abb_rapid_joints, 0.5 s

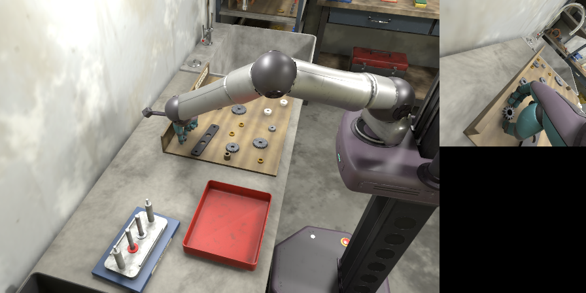R joints -24 71 -37 70 -4 45 95, 658 -75 886, 0 -1 -100, 14 -99 1, 34, tips 15 22 124, 24 71 125, 7 71 125, -10 40 66, -21 39 60. Torso joints 771. Base. Camera 357 810 1697, 13 -72 -68, -98 -20 1
MoveAbsJ [-24.1,70.9,-37.0,69.8,-3.9,45.2,94.8], vmax, fine, tool0;
g_MoveTo 34.1;
Set_thumb [15.1,22.1,124.3];
Set_index [23.8,71.2,125.4];
Set_middle [6.5,71.3,125.2];
Set_ring [-10.0,40.1,66.0];
Set_little [-20.9,39.3,59.9];
Set_torso [771.4];
Set_base [0.0,0.0,0.0];

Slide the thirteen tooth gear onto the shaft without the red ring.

MoveAbsJ [-24.0,71.1,-37.0,69.6,-3.9,45.1,94.8], vmax, fine, tool0;
g_MoveTo 31.7;
Set_thumb [15.1,24.4,124.3];
Set_index [23.7,68.7,125.4];
Set_middle [6.5,68.8,125.1];
Set_ring [-10.0,40.1,65.7];
Set_little [-20.6,39.3,60.1];
Set_base [-0.2,0.0,0.0];
